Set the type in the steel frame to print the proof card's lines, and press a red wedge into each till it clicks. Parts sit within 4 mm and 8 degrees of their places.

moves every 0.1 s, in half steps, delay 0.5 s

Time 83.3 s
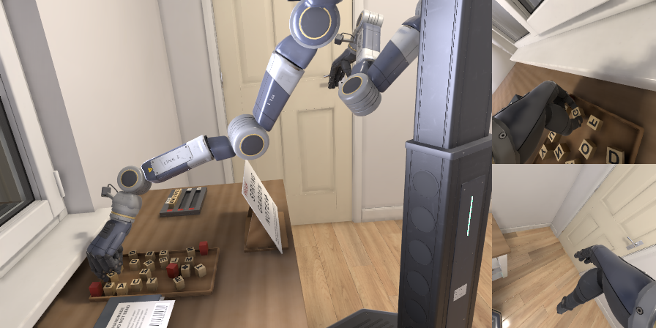C520 R580555577500600500454500589096t515488623i521606624m504606625r487607622l472604602e573549498 L402631432500600500559500580007t515469624i515439625m507455563r490458556l478458551e494561464

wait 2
Lt500494499i501505499
Lt500499500i500501500
Lt500501500i500499500
Lt500503500i500498500
Li500498500
hold
Li500498500m500500502r500501502l500501502
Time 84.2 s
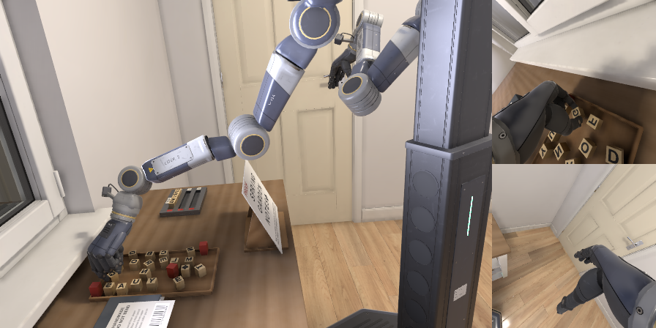C520 R580555577500600500454500589096t515488623i521606624m504606625r487607622l472604602e573549498 L402631432500600500559500580007t515469624i515439625m507455563r490458556l478458551e494562464

Li500498500m500501507r500502506l501503503
L502492498500502500500t500501500m500501505l501502505
L502480498500508500500m500502505l500501503
L504476500500526500500m500501504r500500502l500500502
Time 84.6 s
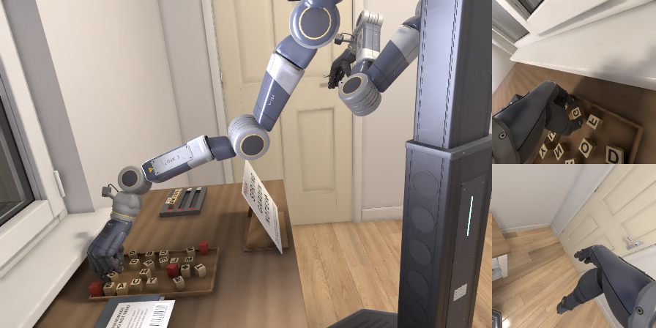C520 R580555577500600500454500589096t515488623i521606624m504606625r487607622l472604602e573549498 L402631432500600500559500580011t515472624i515436626m507455563r490458556l478458551e494562464

L504482500500552500500m500501504r500500502l500500502
L504490500500572500500
L502492498500576500500m499499502r500500502l501500502e523516468
L502492496500576502500r500500502l501500502e516510452
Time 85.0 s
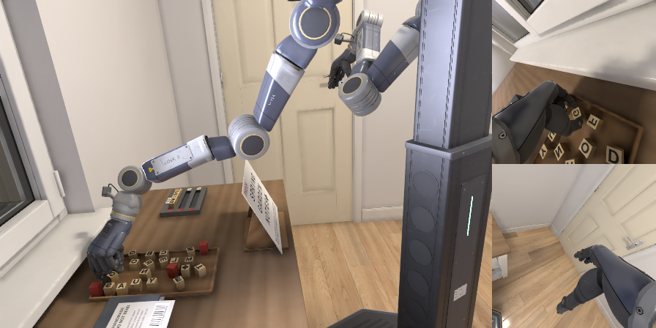C520 R580555577500600500454500589096t515488623i521606624m504606625r487607622l472604602e573549498 L402630432500600500560500580013t515473624i515434626m507456568r490460562l479461555e495562464

L504492498502578500500
L506494497502578500500r500500501
L506496499502578502500i499500500m500500501
L508498499502580500500
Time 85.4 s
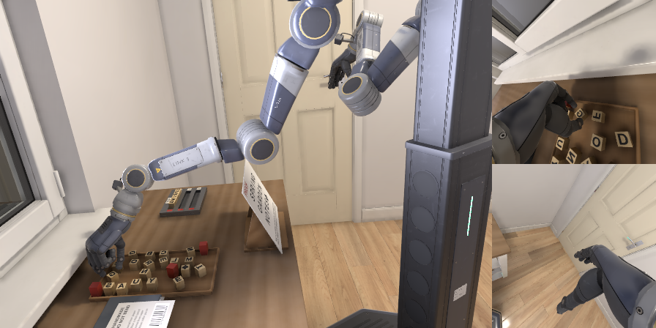C520 R580555577500600500454500589096t515488623i521606624m504606625r487607622l472604602e573549498 L402627432500600499587500548012t515473624i515434626m507458573r490460564l478461558e501566460

L508498497502582500500
L506498497502572500500
L504498498500540502500
L504498500500512502500
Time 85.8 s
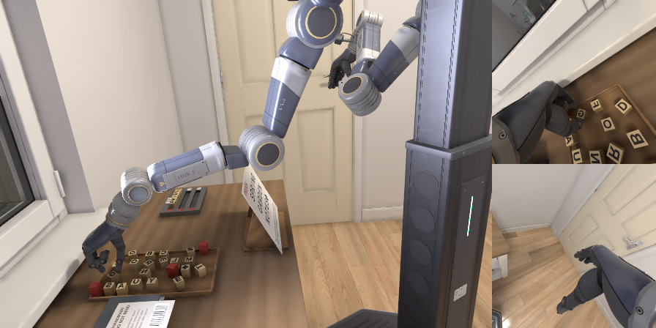C520 R580555576500600500454500589096t515488623i521606624m504606625r487607622l472604602e573549498 L402626432500600499600500493013t515473624i516433626m506457574r490460566l479461559e500565451

hold
hold
L500498500
L496502500500502500500
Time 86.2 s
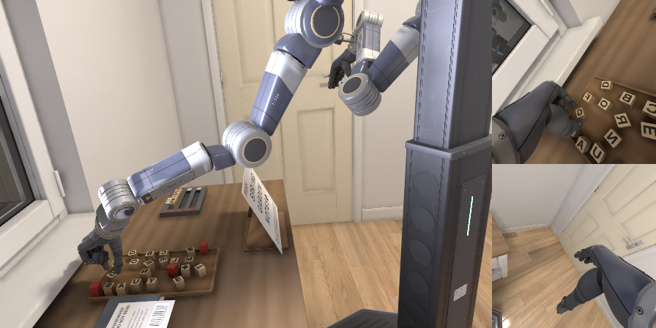C520 R580555576500600500454500589096t515488623i521606624m504606625r487607622l472604602e573549498 L403626432500600500582500442013t515473624i515433626m506457574r490460566l479461559e491558443

L494504501500506500500
L498506502
L500508502
L504510502
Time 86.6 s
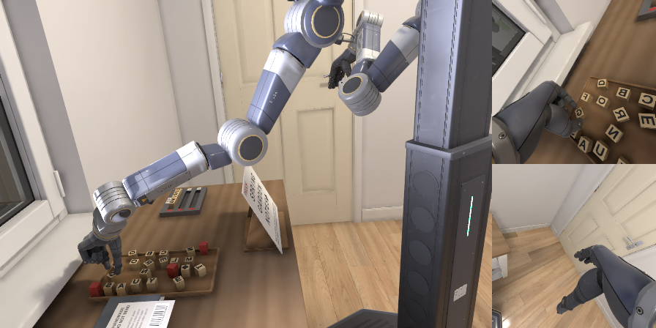C520 R580555577500600500454500589096t515488623i521606624m504606625r487607622l472604602e573549498 L403626432499600500581500441013t515473624i515433626m506457574r490460566l479461559e491558443

L504508500500500500500
L504508498
L502508498
L502506500
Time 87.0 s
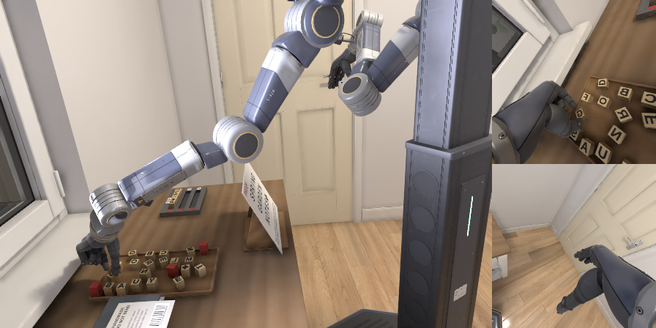C520 R580555576500600500454500589096t515488623i521606624m504606625r487607622l472604602e573549498 L402628433500600500579500439013t515473624i515433626m506457574r490460566l479461559e489556442

L502502500
hold
hold
Lt500498501i500505500
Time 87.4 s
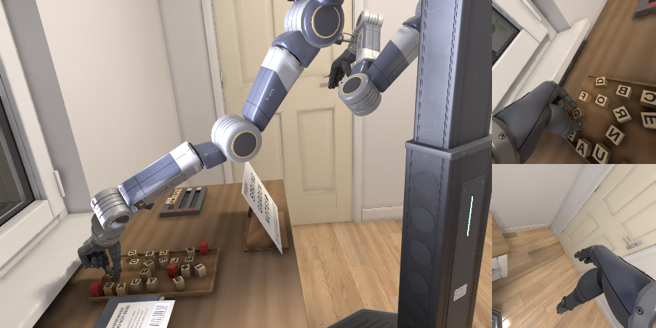C520 R580555577500600500454500589096t515488623i521606624m504606625r487607622l472604602e573549498 L402630433500600500579500439013t515473624i515433626m506457574r490460566l479461559e488555441

L504498500t500496501i501506500
Lt500495500i501506500
Li500502500
Lt501494498i501507498m500500499r500500499
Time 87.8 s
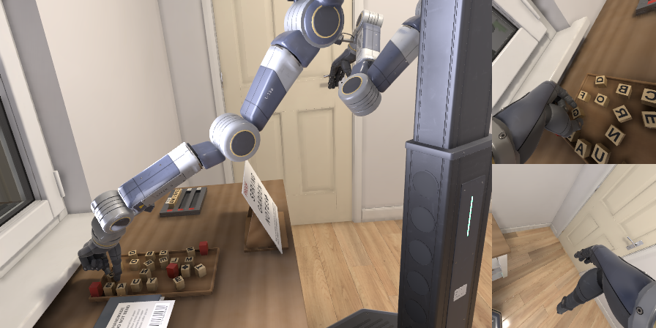C520 R580555577500600500454500589096t515488623i521606624m504606625r487607622l472604602e573549498 L402631433500600500579500439013t515473624i515433626m506457574r490460566l479461559e487554441

Lt501488496i502513495m500500497r500500497l500500498
L502496500t502484495i503517494l501500497
L502478500t501484495m500500497r500500497
L502456502500498500500i502515495m500500497r500500497l501499497
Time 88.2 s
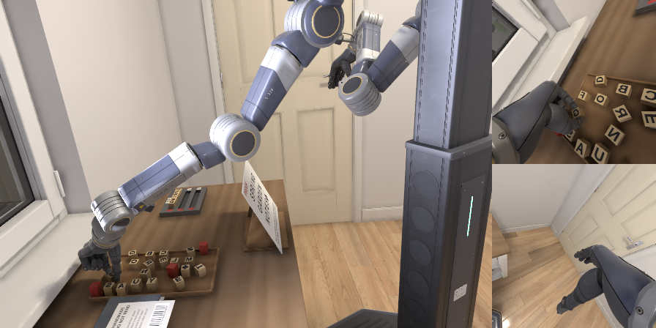C520 R580555577500600500454500589096t515488623i521606624m504606625r487607622l472604602e573549498 L402631433500600500579500439008t515470625i516438626m506457574r490460566l479461559e487554441

L508442523500494502500m500500497
L517434551500488504500t502485495m500500497r500500497l500500498
L526448580500486504500m500500497r500499497l500500498
L530472606502484504500
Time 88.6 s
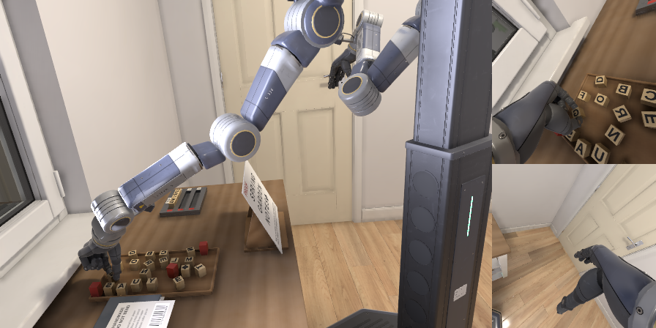C520 R580555577500600500454500589096t515488623i521606624m504606625r487607622l472604602e573549498 L402631433500600500579500439006t515469624i516440625m506457572r490460563l479461557e487554441

L531492622502482504500m500500497r500499498l500499498
L534498625500482504500
L534498623500482504500
L534498623502482504500t502485496m500499498r500499499l500499499
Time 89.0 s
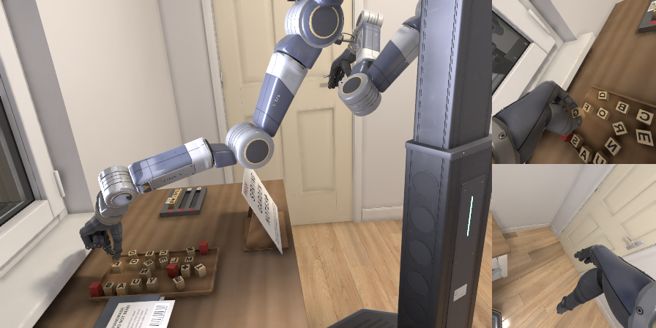C520 R580555576500600500454500589096t515488623i521606624m504606625r487607622l472604602e573549498 L404618440498600499583502444006t515469624i516439625m506456568r490460560l479461554e495562447

L534498623502482504500
L534498623503482506500
L534498623503482506500r499499499
L534500623504480504500
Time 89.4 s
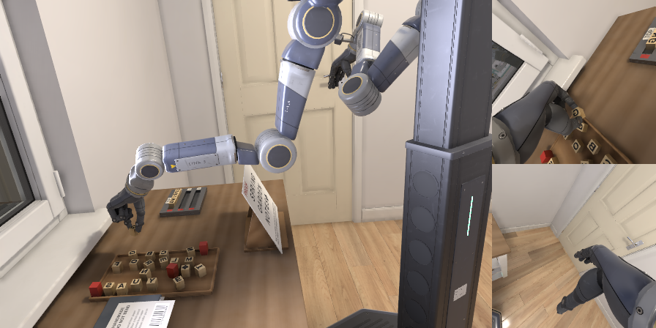C520 R580555577500600500454500589096t515488623i521606624m504606625r487607622l472604602e573549498 L410617466495600499589504455006t515469624i516439625m506456565r490459558l479460552e510570457

L534498623504480504500
L534498623503482506500
L534498623503482506500
L534498623502482504500
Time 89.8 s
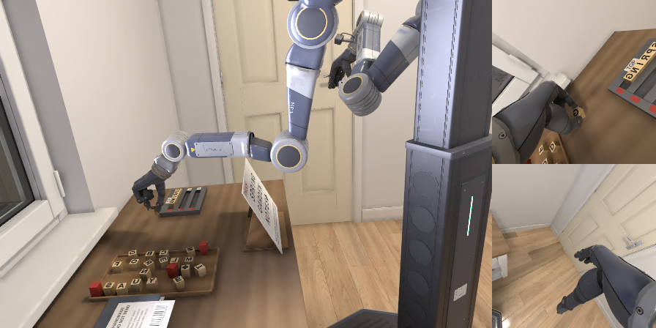C520 R580555577500600500454500589096t515488623i521606624m504606625r487607622l472604602e573549498 L418617497491600499595508469006t515469624i516439625m506455563r490458557l478459551e520573463

L533502619502482504500
L531510612505482506500
L524522584504486504500
L514532547502490502500
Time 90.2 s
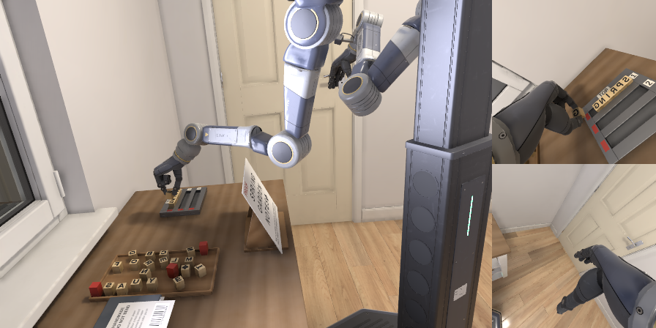C520 R580555577500600500454500589096t515488623i521606624m504606625r487607622l472604602e573549498 L424617521488599500597512481006t515469624i516439625m506455563r489458556l478459551e520572468

L508528517
L504512504
hold
hold
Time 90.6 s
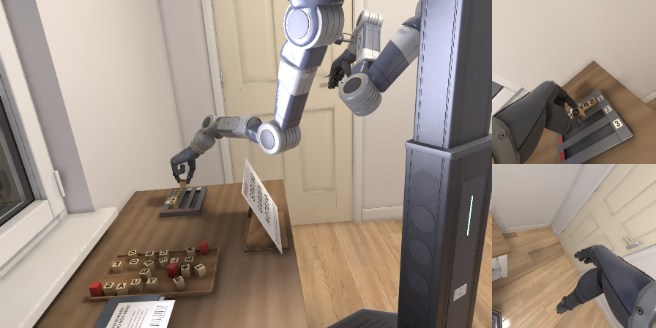C520 R580555577500600500454500589096t515488623i521606624m504606625r487607622l472604602e573549498 L430619546485599500599515494006t515469624i516439625m506455563r489458556l478459551e514568481

hold
hold
hold
L500498498
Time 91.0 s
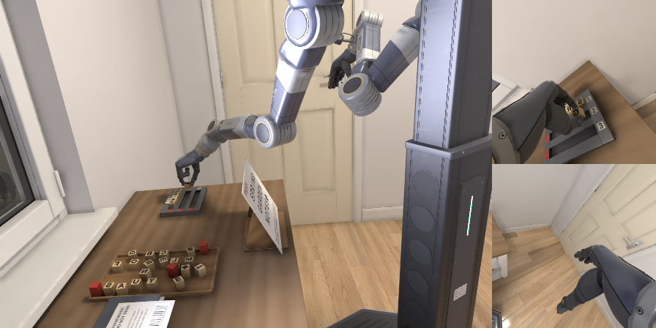C520 R580555577500600500454500589096t515488623i521606624m504606625r487607622l472604602e573549498 L431624550485599500599515497006t515469624i516439625m506455563r489458556l478459551e512565486

hold
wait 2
L502500500
L500504500500498500500
L500508500
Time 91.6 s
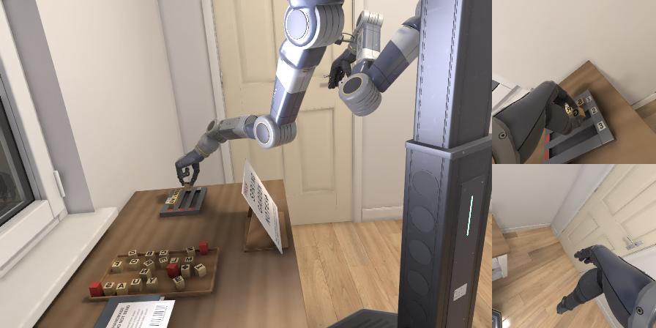C520 R580555577500600500454500589096t515488623i521606624m504606625r487607622l472604602e573549498 L431624550485599500599515497006t515469624i516439625m506455563r489458556l478459551e512565486

L500510502500498502500
L502508502
L502508502
L502506500
L504504500
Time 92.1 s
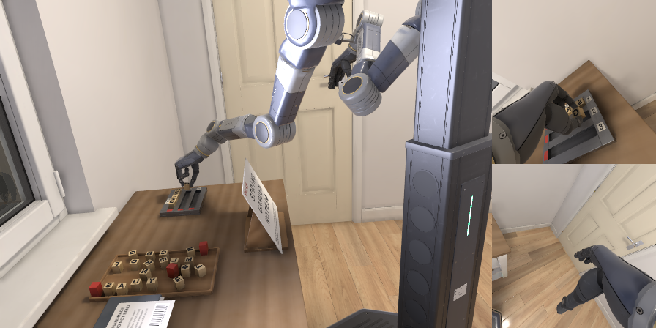C520 R580555577500600500454500589096t515488623i521606624m504606625r487607622l472604602e573549498 L430625550485599500599515498006t515469624i516439625m506455563r489458556l478459551e512564486

L506502499
L506502499502500496500
L502504498501500488500
L496504498500500482500
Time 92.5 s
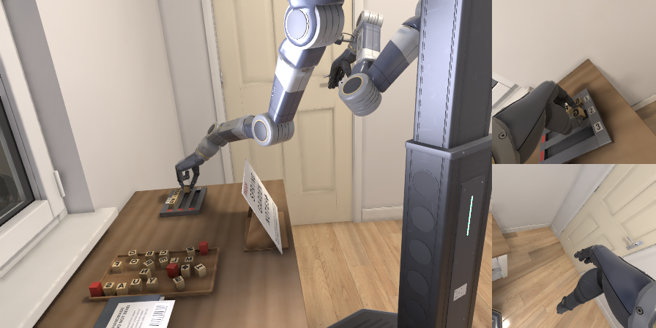C520 R580555577500600500454500589096t515488623i521606624m504606625r487607622l472604602e573549498 L430627551484599500599516499006t515469624i516439625m506455563r489458556l478459551e511564487

L494506501498500480500
L494506503498500482500
L496504504
L501502506
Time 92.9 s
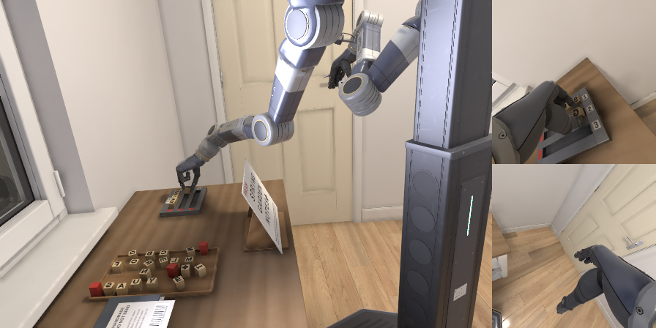C520 R580555577500600500454500589096t515488623i521606624m504606625r487607622l472604602e573549498 L431628551486599500599514499006t515469624i516439625m506455563r489458556l478459551e511564488

hold
hold
hold
Lt501493498i501507498
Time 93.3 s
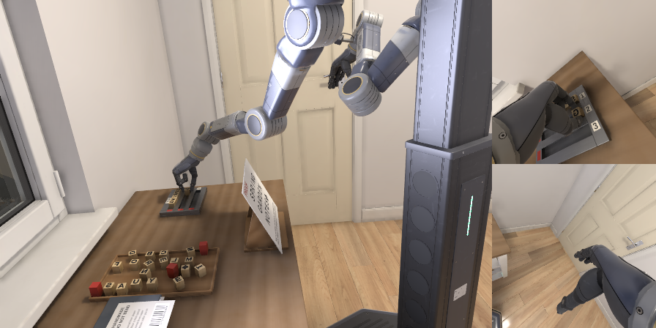C520 R580555577500600500454500589096t515488623i521606624m504606625r487607622l472604602e573549498 L430630551500600499600500499007t515469624i516440625m506455563r489458556l478459551e506559492

Lt500501500i500499500
Lt500502500i500498500
Lt500502500i499497500
Lt500503500i499496500
hold
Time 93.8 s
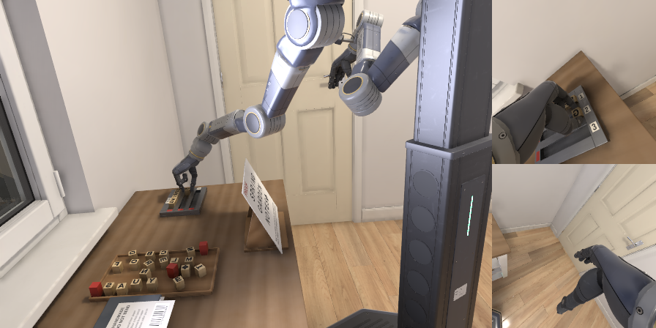C520 R580555576500600500454500589096t515488623i521606624m504606625r487607622l472604602e573549498 L430630552500600500600500499007t515469624i516440625m506455563r489458556l478459551e506558493

Lt501503500i500496500
hold
L502484496500496500500t501502500i500496501
L501462494500494500500t500502500i499495501
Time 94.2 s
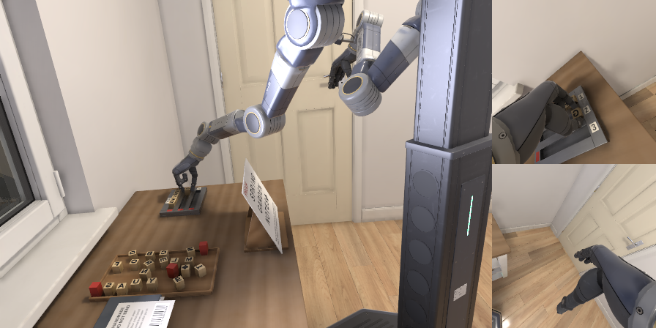C520 R580555577500600500454500589096t515488623i521606624m504606625r487607622l472604602e573549498 L430630552500600500600500499010t515472624i515438625m506455563r489458556l478459551e506558493

L497450468500482500500t500499500m500500502r500501501l500501501
L491452425500468500500i500499500m500501505r500502503l500501504
L486466389500458500500i500501500m500500505r500501506l500501503
L484484371500454500500t499499500m500500503r500501504l501501506
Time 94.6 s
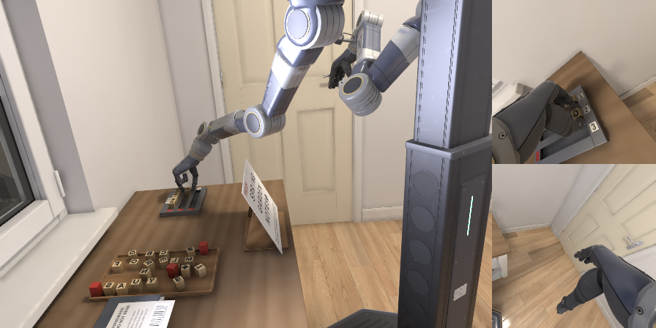C520 R580555577500600500454500589096t515488623i521606624m504606625r487607622l472604602e573549498 L430630552500600500600500499013t515474624i516436625m506455563r489458556l478459551e506559493

L483496365500452500500m500502504l501501504
L481498365500452500500m500502504r500500502l501501504
L482498367500452500500m500501504
L482500367498450500500r500500502
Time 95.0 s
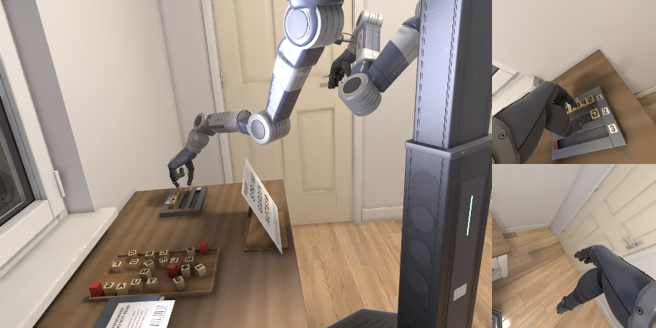C520 R580555577500600500454500589096t515488623i521606624m504606625r487607622l472604602e573549498 L428621541500600500599500516015t516474624i515432626m506456566r490459558l478460554e509562489

L483500365498452500500r500500502
L484498367500452500500m500499501r500500502
L484498367498452500500m500499501e478498480
L482498369498452500500m500499501r500500501
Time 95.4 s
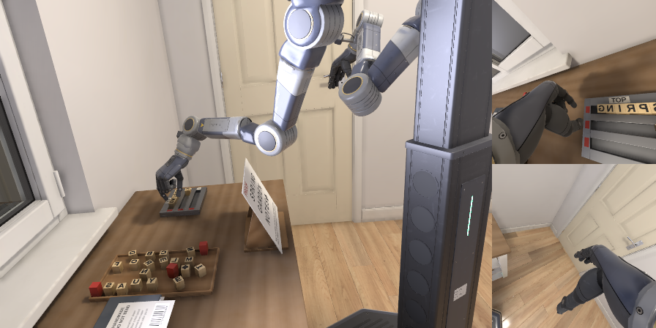C520 R580555577500600500454500589096t515488623i521606624m504606625r487607622l472604602e573549498 L423619509500600501584500554013t515473624i515433626m506458572r490460563l479461559e512568479

L482498367500454500500m500499501
L484496367500454500500
L484498367498452500500
L484498369498452500500
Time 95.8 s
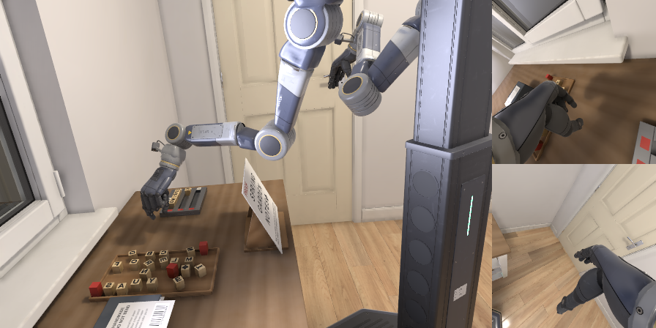C520 R580555577500600500454500589096t515488623i521606624m504606625r487607622l472604602e573549498 L420620483500600501563499578013t515474624i515433626m506458573r490460565l479461559e511568475

L484502371498454500500
L484508377498456500500
L489520405500464502500
L493532444500476502500
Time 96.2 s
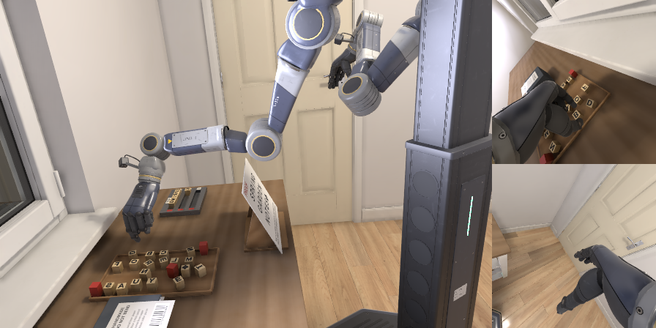C520 R580555577500600500454500589096t515488623i521606624m504606625r487607622l472604602e573549498 L416620454500600501531499595013t515474624i515433626m507457574r490460566l479461559e504566471

L500528478498486500500
L501510494
hold
hold
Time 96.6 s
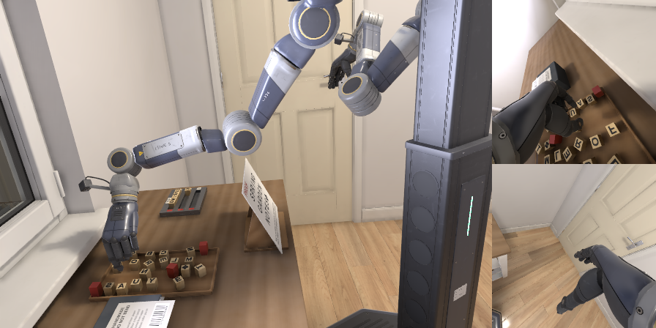C520 R580555577500600500454500589096t515488623i521606624m504606625r487607622l472604602e573549498 L412622427501600500497500600013t515473624i515433626m507457574r490460566l479461559e490559465

hold
hold
L504500500
L506500495500502502500
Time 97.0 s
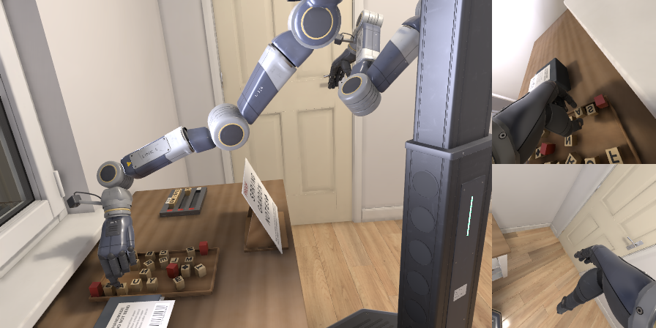C520 R580555577500600500454500589096t515488623i521606624m504606625r487607622l472604602e573549498 L411626422500600500488500599013t515473624i515433626m507457574r490460566l479461559e483553460

L507502493
L509502491500502500500
L507504491500502500500
L506506495
L504510500
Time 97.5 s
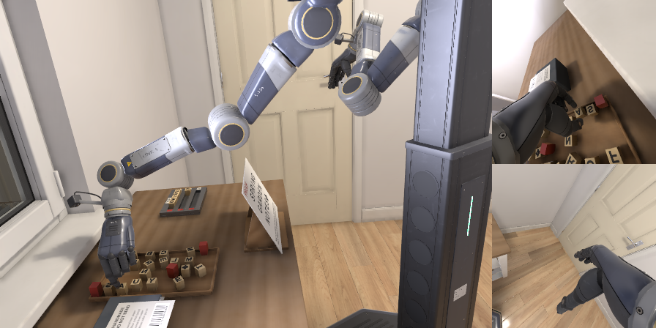C520 R580555576500600500454500589096t515488623i521606624m504606625r487607622l472604602e573549498 L411627422500600500489500599013t515473624i515433626m507457574r490460566l479461559e483553460

L502510500
L502508500
L504508498
L504508498
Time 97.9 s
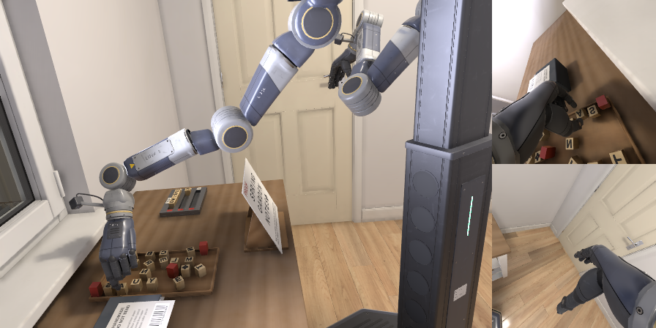C520 R580555577500600500454500589096t515488623i521606624m504606625r487607622l472604602e573549498 L412628420500600500490500600013t515473624i515433626m507457574r490460566l479461559e485554460

hold
hold
hold
Lt500495500i500506500
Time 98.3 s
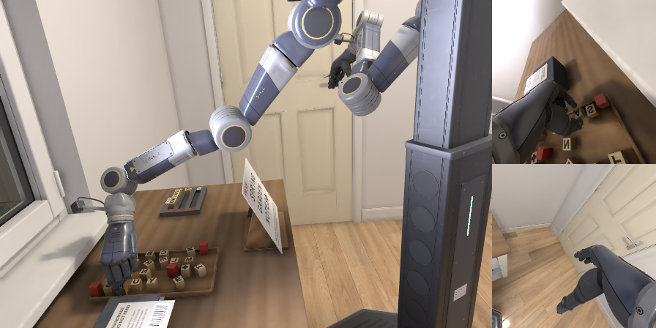C520 R580555577500600500454500589096t515488623i521606624m504606625r487607622l472604602e573549498 L412630421500600500490500600013t515473624i515433626m507457574r490460566l479461559e484554459

hold
Lt500495500
Lt500499500i500503499
Lt500495499i501507498m500500499r500500499l500500499
Lt501491497i502511496m500500497r500500497l501500498
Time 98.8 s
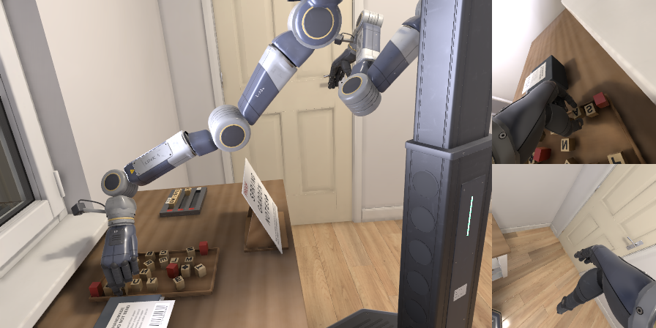C520 R580555577500600500454500589096t515488623i521606624m504606625r487607622l472604602e573549498 L412631420500600500490500600012t515472624i515434626m507457574r490460566l479461559e483553459

Lt501488496i502512496l501500497
Lm500500497r500500497
L502486500m500500497r500500497l501499497
L502464500m500500497
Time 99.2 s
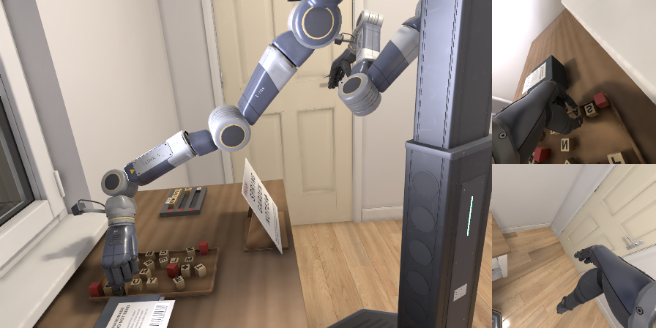C520 R580555577500600500454500589096t515488623i521606624m504606625r487607622l472604602e573549498 L412631420500600500490500600008t515470625i515438626m507456574r490460566l479461559e483553459

L521450514500484500500m500500497r500500497l500500498
L556452541502458500500m500500497l500500498
L580470561502440500500m500500497r500499497l500500498
L591498570500434500500
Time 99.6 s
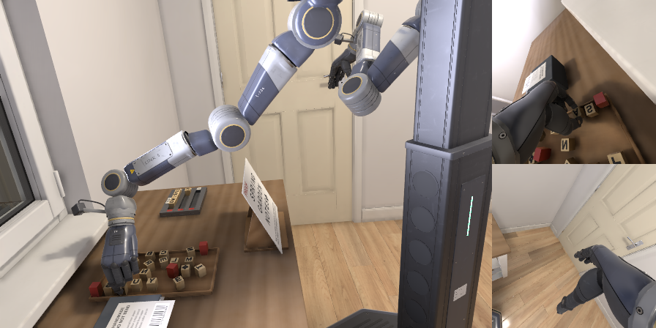C520 R580555577500600500454500589096t515488623i521606624m504606625r487607622l472604602e573549498 L412631420500600500490500600006t515470624i516440625m507456570r490460562l479461556e483553459

L573524555500446498500t502488497m500500497r500499498l500499498
L539544527500472498500
L511542507502490498500
L502528500m500499499r500498499l500499499
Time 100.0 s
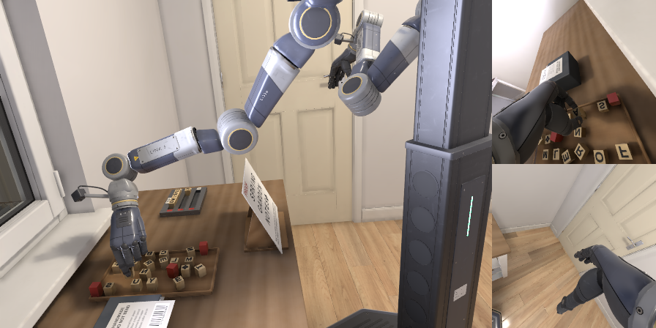C520 R580555576500600500454500589096t515488623i521606624m504606625r487607622l472604602e573549498 L419622426499600500471499596007t515470624i516440625m507456567r490460559l479460553e488557463

L502512498
L504504500
L504502500
hold
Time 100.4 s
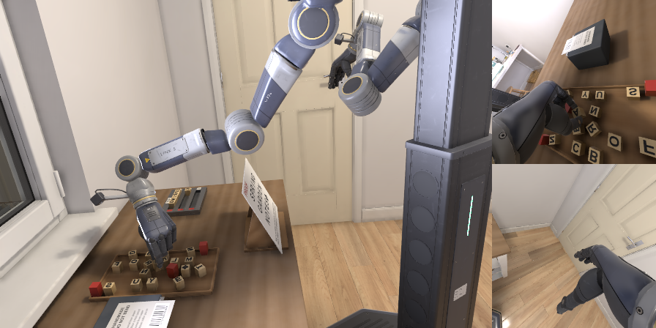C520 R580555577500600500454500589096t515488623i521606624m504606625r487607622l472604602e573549498 L431628435500600500443500582007t515470624i516440625m507456563r490459557l478459551e492559468

hold
hold
Lt501494499i501505499
Lt499500500i500501500
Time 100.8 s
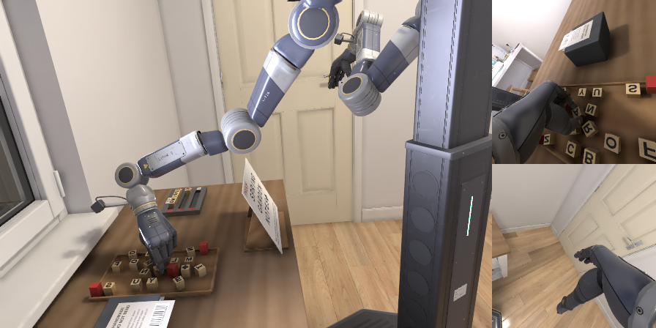C520 R580555577500600500454500589096t515488623i521606624m504606625r487607622l472604602e573549498 L431631435500600500442500582007t515470624i516440625m507455563r490457556l478459551e490558467

Lt500502500i500499500
Lt500503500i500498500
Li500497500
hold
Li499498500m500501504r500501504l500501503
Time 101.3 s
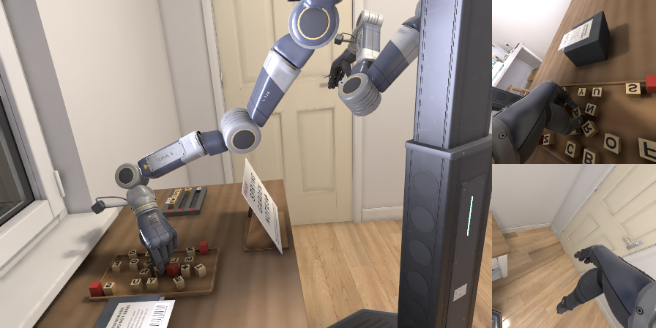C520 R580555577500600500454500589096t515488623i521606624m504606625r487607622l472604602e573549498 L431632435500600500442500582008t515470624i516439626m507455563r490457556l478459551e490558467

Li499498500m500501506
L502490500498504500500m499501507r500503504l501502506
L502478500498512500500i500499500m499500503r500501505l501501503
L504476500500532500500m500500502r500501505
L504484500502558500500m500500502r500500504l500500502
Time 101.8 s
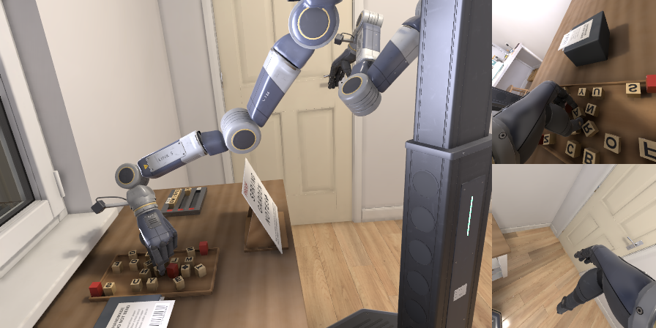C520 R580555577500600500454500589096t515488623i521606624m504606625r487607622l472604602e573549498 L431632435500600500442500582012t515473624i516436626m507455563r490457556l478459551e490558467

L502490500500576500500l501501502
L502494500500580502500m500500502l500500502
L502494500500580502500m500500502r500500501l500500502
L502494500500580500500m500500502
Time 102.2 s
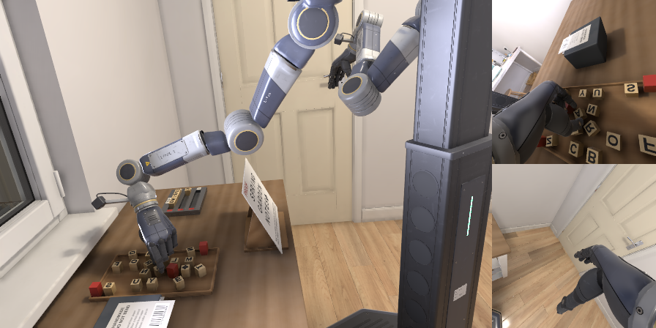C520 R580555577500600500454500589096t515488623i521606624m504606625r487607622l472604602e573549498 L431629435500600500448500586013t515473624i515433626m506457569r490460562l479461556e491559468

L504494500500582500500m500500502
L504494500500582500500
L504494500500580500500
L504494498500580502500
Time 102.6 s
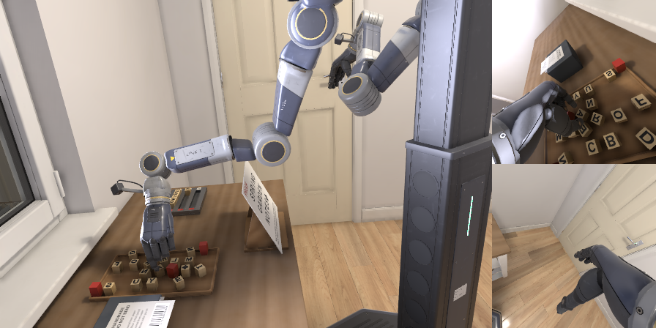C520 R580555577500600500454500589096t515488623i521606624m504606625r487607622l472604602e573549498 L431627435500600500501500600013t515473624i515433626m506457572r490460565l479461558e508569467

L502494498500580502500
L502494498500578500500
L504494498500576500500
L506496497500576500500e493500489
